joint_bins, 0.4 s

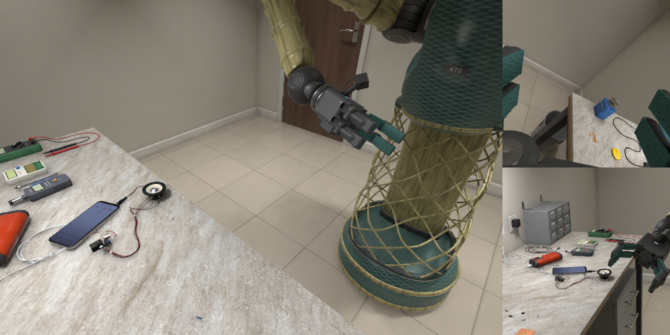R joints 119 37 39 110 71 -29 2, 755 15 257, 27 94 -20, 90 -17 41, 112. Torso joints 637. Camera 1236 153 481, -60 -59 -53, -70 71 -1

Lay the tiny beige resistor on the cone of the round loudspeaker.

99 154 150 123 200 151 51 248 128
